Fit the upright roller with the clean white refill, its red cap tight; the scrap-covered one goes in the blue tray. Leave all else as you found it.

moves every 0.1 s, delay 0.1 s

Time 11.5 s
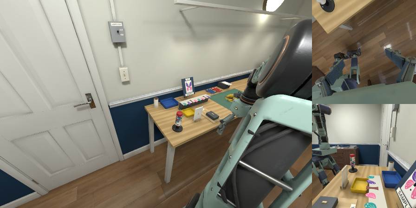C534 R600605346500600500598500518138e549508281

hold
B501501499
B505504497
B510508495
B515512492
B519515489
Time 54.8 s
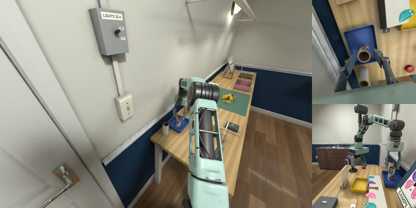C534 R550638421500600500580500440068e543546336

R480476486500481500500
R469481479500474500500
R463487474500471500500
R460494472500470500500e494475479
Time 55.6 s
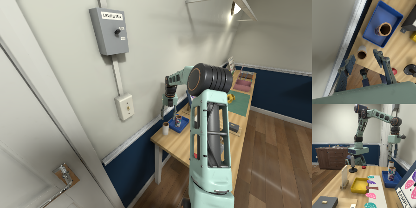C534 R523632403501600501599499510068e538529323

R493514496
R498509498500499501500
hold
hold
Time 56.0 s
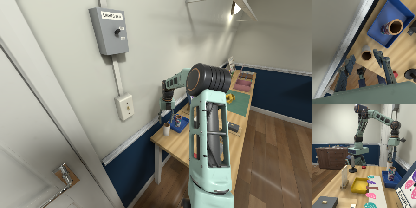C534 R521636401500600500599500515068e538529323

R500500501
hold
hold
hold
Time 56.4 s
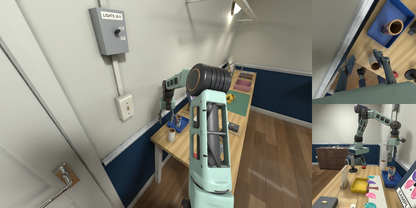C534 R521636401500600500599500515068e538529324

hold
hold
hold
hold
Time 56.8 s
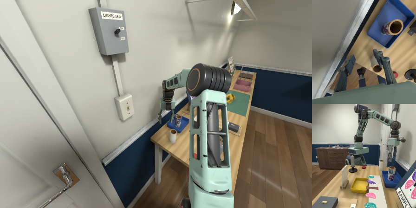C534 R521636401500600500599500515068e538529324

R505498493
R510495484
R517493474
R521493467
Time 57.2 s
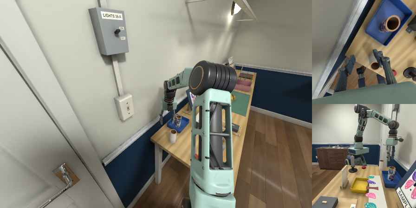C534 R525635395500600500599500515068e540525318

R521497468
R516502474
R510506484
R505508493
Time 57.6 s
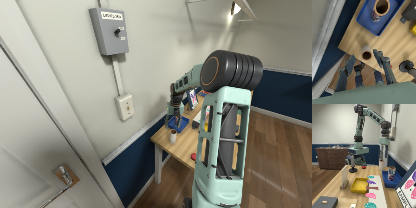C534 R532635384499600501599500515068e542519310

R502506498
R501504499
R500501500
hold
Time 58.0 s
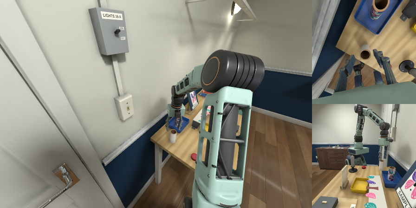C534 R533637383500600500599500515068e542519310

hold
hold
R502505496
R503511493
R503518494
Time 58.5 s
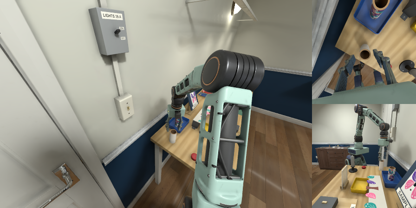C534 R533639382500600500599500515068e542519310

R501521497
R500519500
R500513500
hold
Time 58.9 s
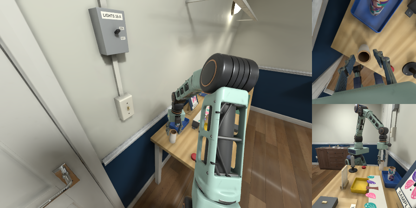C534 R534647381500600500599500515068e543522313

R500502500
hold
R500500500500500500474
hold
hold
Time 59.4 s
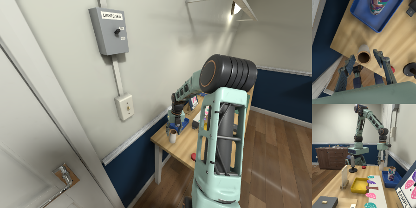C534 R534647381500600500599500515062e543522314

hold
hold
hold
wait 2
R500491500
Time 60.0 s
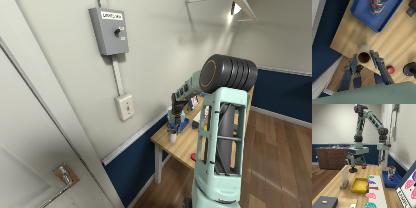C534 R534647381500600500599500515046e543522314

R501480500500501500500
R508470497500505500500
R517464493500510500500
R527463489499514500500
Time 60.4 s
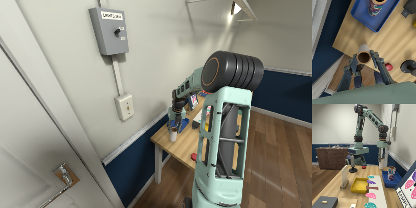C534 R536638380500600500600500510046e543517306

R533466485499515500500
R537470483500514500500
R539472481500514500500
R541474480499515500500
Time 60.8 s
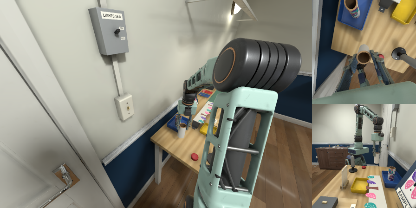C534 R550623374500600501599501488046e543511295

R540476479499515499500
R540477477499515499500
R540478475500515500500
R540480475500514500500
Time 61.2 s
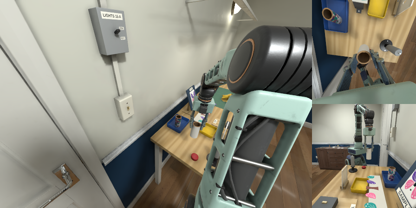C534 R567613364500600500594500466046e543508286

R540481473499515500500
R540483472499515499500
R539486472499514499500
R535491473499511500500
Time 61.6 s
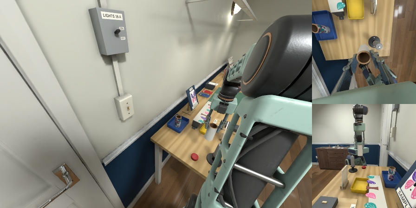C534 R584605352500600500584500446046e543506280

R527497477500508500500
R517503485
R507507493
R502506499
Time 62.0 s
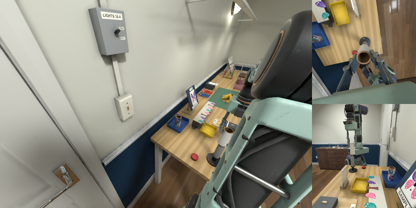C534 R594604344499600501579501438046e544506278

hold
hold
R499506501
R500512501
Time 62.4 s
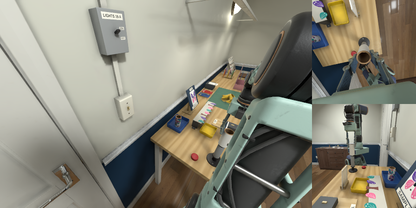C534 R595606343500600500579500438046e544506278

R500517501
R500519500
R499527500
R500534499
